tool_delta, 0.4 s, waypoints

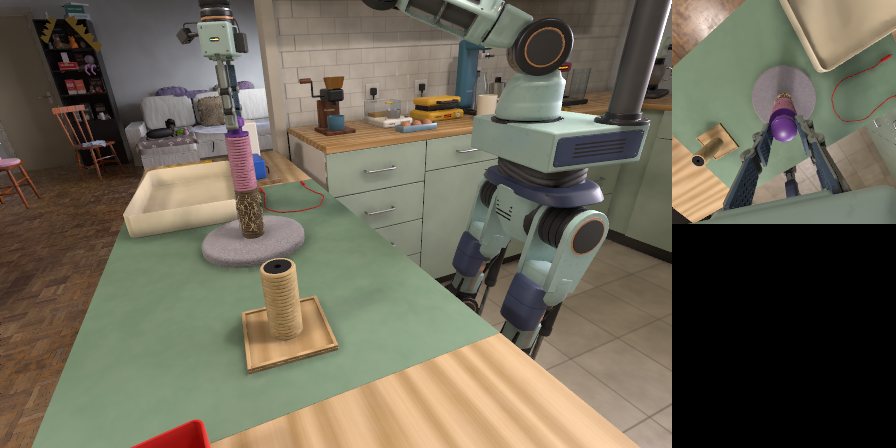R -234 94 812, 0 100 0, -3 0 100, 40. Base. Camera 409, -2 41 91, 100 5 0

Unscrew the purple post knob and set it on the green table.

R499500496500501504514
